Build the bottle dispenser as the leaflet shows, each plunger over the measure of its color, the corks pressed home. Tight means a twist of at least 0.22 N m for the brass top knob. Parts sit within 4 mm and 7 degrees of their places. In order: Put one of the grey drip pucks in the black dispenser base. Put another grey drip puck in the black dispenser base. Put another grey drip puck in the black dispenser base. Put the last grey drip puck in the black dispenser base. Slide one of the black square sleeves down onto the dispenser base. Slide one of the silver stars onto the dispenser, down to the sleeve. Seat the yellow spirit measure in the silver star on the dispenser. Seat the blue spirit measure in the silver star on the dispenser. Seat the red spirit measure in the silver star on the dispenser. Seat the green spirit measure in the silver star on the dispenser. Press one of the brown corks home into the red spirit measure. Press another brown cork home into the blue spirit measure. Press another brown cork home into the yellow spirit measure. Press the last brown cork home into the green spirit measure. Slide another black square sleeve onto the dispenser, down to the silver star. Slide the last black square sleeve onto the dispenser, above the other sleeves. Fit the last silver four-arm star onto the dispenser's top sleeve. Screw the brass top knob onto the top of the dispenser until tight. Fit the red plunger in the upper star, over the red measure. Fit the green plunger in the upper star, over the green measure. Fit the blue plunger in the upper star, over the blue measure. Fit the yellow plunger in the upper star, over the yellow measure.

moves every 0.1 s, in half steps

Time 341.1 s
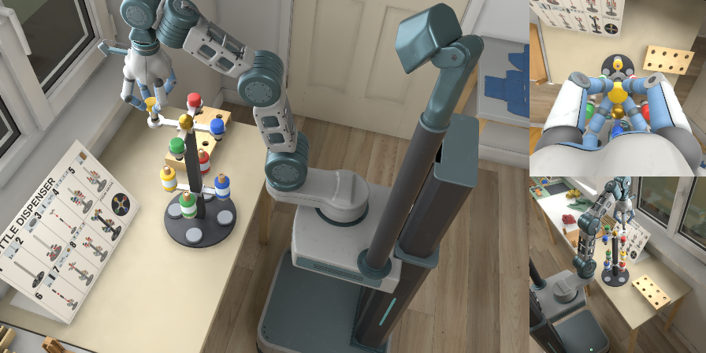C552 R431704463491600502581507559026t500478655i522500656m500522656r477500656e497677456

R502526501501500498500
R502528501e519496505
R500530500t500520490i465501478r535501477
R500530500i465501478r535501477
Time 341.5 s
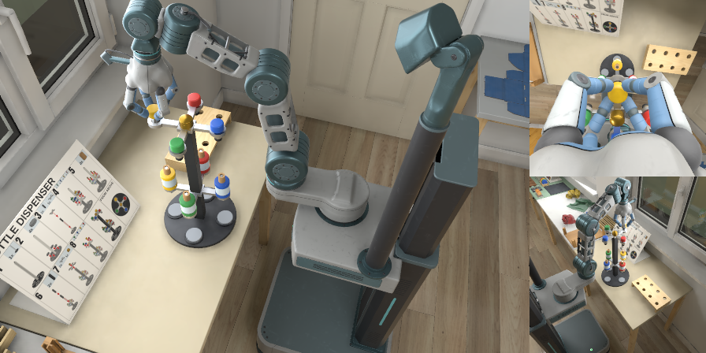C552 R431709464492600502581506559026t500478655i522500656m500522656r477500656e501676456

R500528500i465501478r535501477
R500524500i465501478r535501477
R502516501i465501478r535501477
Ri465501478r535501477
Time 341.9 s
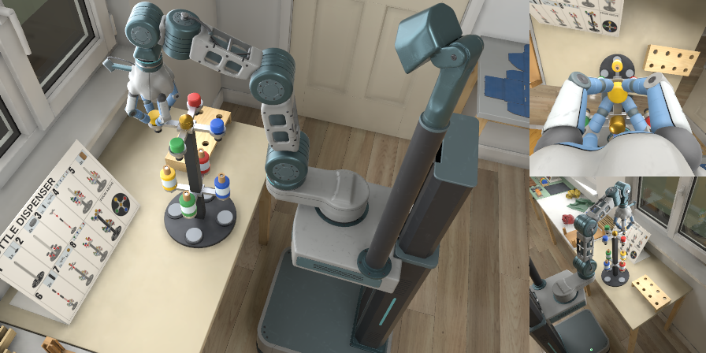C552 R431714464491600502581506559026t500477655i522500656m500522656r477500656e503676456

Ri465501478r535501477
Ri465501477r535501477
Ri465501477r535501477
Rt500510495i481501490m500481490r519501490
Rt500501500i500500501m500501500r499500500
Rt500498500i502500500m500502500r498500500
Rt500496500i504500500m500504500r496500500
Rt500494500i507500499m500506500r494500500
Rt500492501i509500500m500508501r492500501
